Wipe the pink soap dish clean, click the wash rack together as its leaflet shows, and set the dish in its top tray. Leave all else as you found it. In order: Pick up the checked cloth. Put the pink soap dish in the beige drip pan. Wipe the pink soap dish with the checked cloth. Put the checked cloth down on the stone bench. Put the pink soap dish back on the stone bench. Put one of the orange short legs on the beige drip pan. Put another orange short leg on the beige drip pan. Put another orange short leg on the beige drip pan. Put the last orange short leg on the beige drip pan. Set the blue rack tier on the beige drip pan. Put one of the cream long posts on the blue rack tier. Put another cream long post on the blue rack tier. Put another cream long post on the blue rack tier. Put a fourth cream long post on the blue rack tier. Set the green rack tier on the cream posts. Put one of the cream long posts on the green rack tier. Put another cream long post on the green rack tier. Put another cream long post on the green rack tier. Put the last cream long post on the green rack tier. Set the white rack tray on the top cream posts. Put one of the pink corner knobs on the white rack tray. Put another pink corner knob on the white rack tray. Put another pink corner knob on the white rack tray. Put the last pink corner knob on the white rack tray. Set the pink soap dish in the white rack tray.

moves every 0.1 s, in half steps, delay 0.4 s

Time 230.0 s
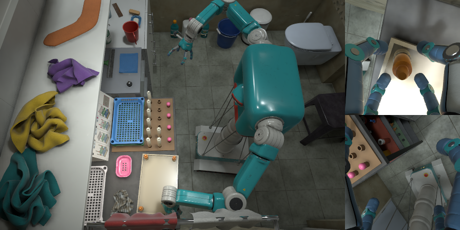C565 R518774476467593481592536514126t500425622i558500623m500577621r442500623e585728538 L507819258508596474453481414050t500532623i532500623m500468623r468500623e575765268

L526486599520500509500e519494487
L525490601520502509500e516498492
L526492599520502509500
L526492599520500509500
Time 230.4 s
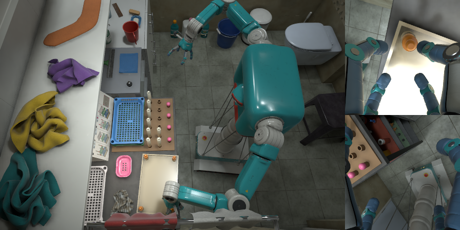C565 R518774476467593481592536514126t500425622i558500623m500577621r442500623e585728538 L508809266505598479453484413050t500532623i532500623m500468623r468500623e577760265

L527492600521500508500
L524490598520500509500
L525490601520500509500
L525492601520502509500
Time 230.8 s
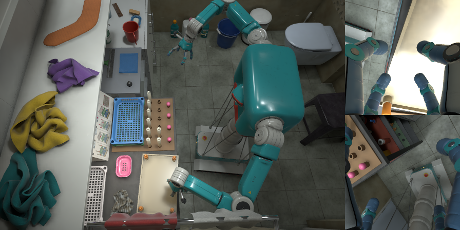C565 R518774476467593481592536514126t500425622i558500623m500577621r442500623e585728538 L513806288498600494453493412050t500532623i532500623m500468623r468500623e580760263

L526492599522502511500
L526490599522500511500
L523490599520500509500
L523490599520502509500
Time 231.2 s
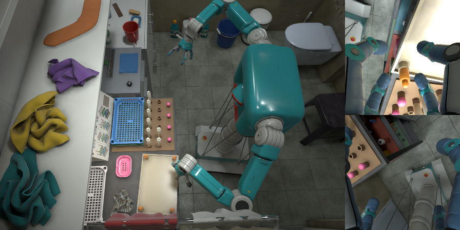C565 R518774476467593481593535514126t500425622i558500623m500577621r442500623e585728538 L518805308491599507454502411050t500532623i532500623m500468623r468500623e581767266

L523492599520502509500
L524492598520500509500
L526492599520500509500
L526490599520500509500
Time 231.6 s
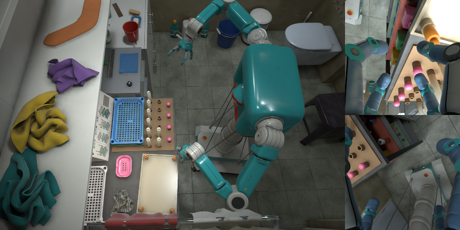C565 R518774476467593481592536514126t500425622i558500623m500577621r442500623e585728538 L523803333483596524452513413050t500532623i532500623m500468623r468500623e580775272

L525490601520500509500
L523492599522502511500
L523492597519502511500
L521492581516500509500
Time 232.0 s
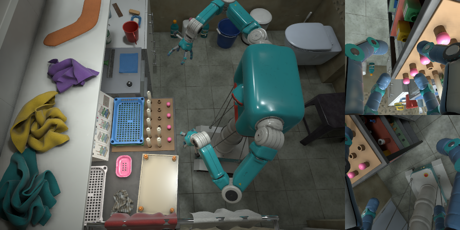C565 R518774476467593481592536514126t500425622i558500623m500577621r442500623e585728538 L528802355477589538451523416050t500532623i532500623m500468623r468500623e578784281

L516492560513500506500
L510496531508500503500
L503498510
hold
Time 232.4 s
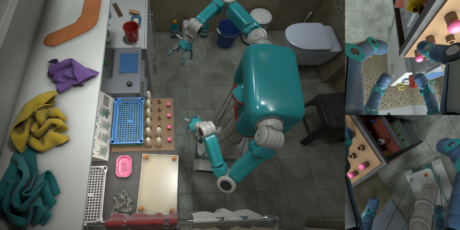C565 R518774476467593481592536514126t500425622i558500623m500577621r442500623e585728538 L533800378470581551448531420050t500532623i532500623m500468623r468500623e577792294

hold
B500500501
B496500507
B490500518
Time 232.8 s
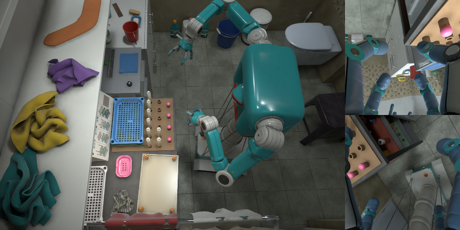C565 R518774476467593481592536514126t500425622i558500623m500577621r442500623e585728538 L535800386468577556447534422050t500532623i532500623m500468623r468500623e577795300

B483500532
R507494498 L507496498 B476500545
R504496498 B471501557
R500498497 B466501569
R498498499 L501498498 B462502580
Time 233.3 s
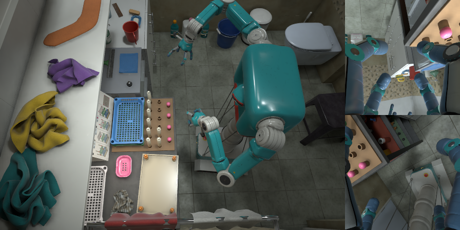C565 R518775474468593481592535515126t500425622i558500623m500577621r442500623e584728537 L537800385467577555449534421050t500532623i532500623m500468623r468500623e581795299

B460502587
B459503596
R500498497 B459504601
B461505600
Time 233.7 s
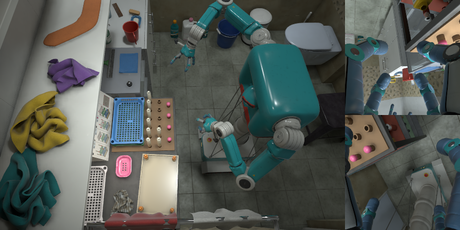C565 R522774460470593477589535527126t500425622i558500623m500577621r442500623e578728532 L552800374460577550459534415050t500532623i532500623m500468623r468500623e607795296

L500498500 B464506596
R499498503 B468507589
B474509580
B480510570
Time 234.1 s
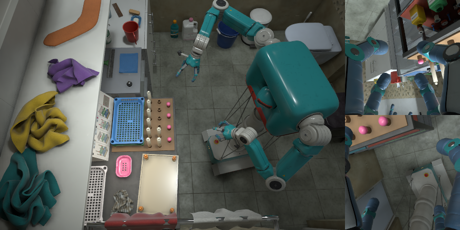C565 R530774441475593472583536544126t500425622i558500623m500577621r442500623e571728522 L576800362451577542476534409050t500532623i532500623m500468623r468500623e645795296

L497498499 B488511556
R499500503 B495512542
hold
L498498501
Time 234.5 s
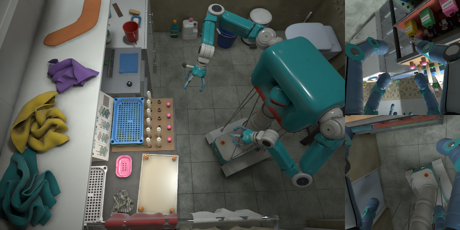C565 R537774426480593468575536556126t500425622i558500623m500577621r442500623e565728511 L595800356445577534491534407050t500532623i532500623m500468623r468500623e676795301

R499496504 L499498504
R504494505 L502496506
hold
hold
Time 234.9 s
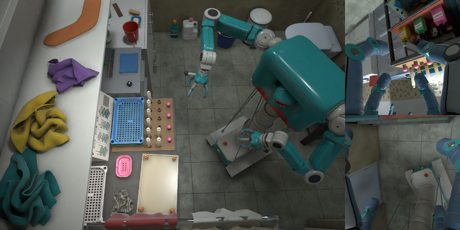C565 R540774414484593466568535564126t500425622i558500623m500577621r442500623e559728503 L605800350442577527501534406050t500532623i532500623m500468623r468500623e690795304

hold
hold
hold
B502500501
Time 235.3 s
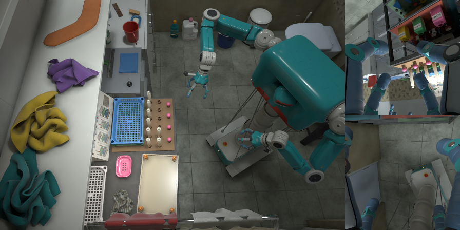C565 R540774414484593466568536564126t500425622i558500623m500577621r442500623e558728503 L606800351442577527502534406050t500532623i532500623m500468623r468500623e690795305

B508500506
B520500514
B531500517
B541499517
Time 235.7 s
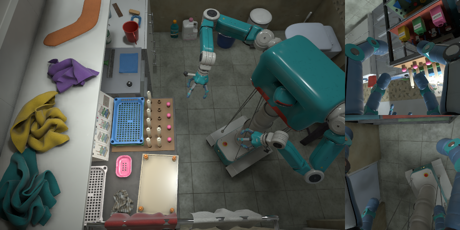C565 R540774414484593466568536564126t500425622i558500623m500577621r442500623e558728503 L606800350442577527502534406050t500532623i532500623m500468623r468500623e690795305

B549499527
B555500536
R501498496 B561502541
B564503545
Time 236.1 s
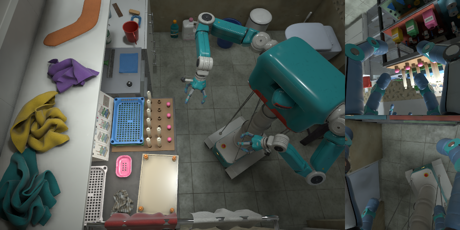C565 R535774402485593465564536568126t500425622i558500623m500577621r442500623e548728493 L603799343440577524507534406050t500532623i532500623m500468623r468500623e689796302

L500498498 B565503545
B566504541
B563505535
B558505530
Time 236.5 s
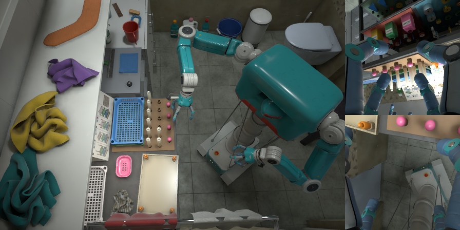C565 R516774375490593464556536575126t500425622i558500623m500577621r442500623e519728466 L591799323438577517517534408050t500532623i532500623m500468623r468500623e681795291

L502498502 B552506520
B545507510
R502496506 L502496504 B537507503
R502496504 B526508496
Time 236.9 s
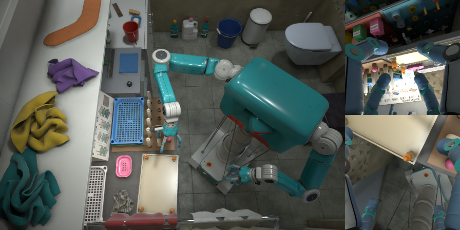C565 R499774334496593463543535583126t500425622i558500623m500577621r442500623e488728424 L582800296436577506532534412050t500532623i532500623m500468623r468500623e676795280

B515509488
hold
hold
hold
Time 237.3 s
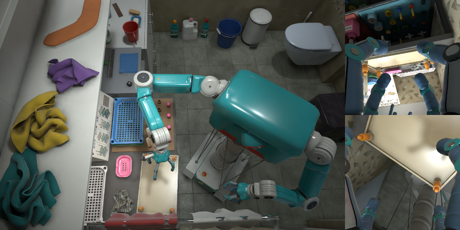C565 R491775306500593463534535587126t500425622i558500623m500577621r442500623e470728395 L577800277436577500542534416050t500532623i532500623m500468623r468500623e673795272

hold
hold
hold
hold
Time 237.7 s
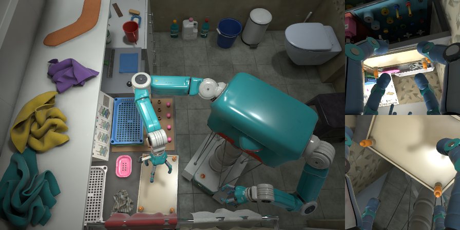C565 R488774306499593462535536587126t500425622i558500623m500577621r442500623e469728394 L574799275436577501540534415050t500532623i532500623m500468623r468500623e670795267

hold
hold
B500500500 E495500
E478499
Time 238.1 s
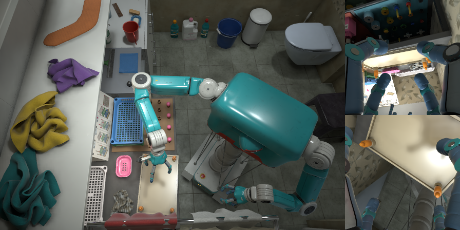C565 R488774306499593462536536586126t500425622i558500623m500577621r442500623e469728395 L574800274436577501540534415050t500532623i532500623m500468623r468500623e669795267

E451498
E420497
E391496
E368496
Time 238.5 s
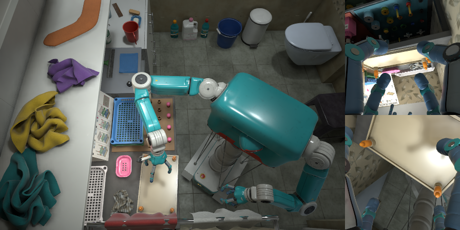C565 R488774305499593462536536586126t500425622i558500623m500577621r442500623e469728394 L574800274436577501540534415050t500532623i532500623m500468623r468500623e669795267

E351495
E342495
E344495
E354496
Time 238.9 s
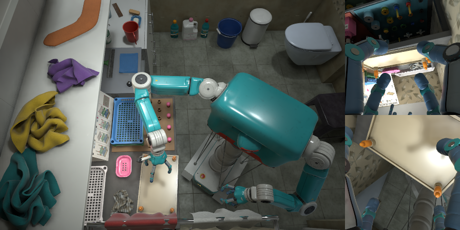C565 R488774305499593462536536586126t500425622i558500623m500577621r442500623e469728395 L574800274436577501540534415050t500532623i532500623m500468623r468500623e669795267

E372496
E399497
E431498
hold
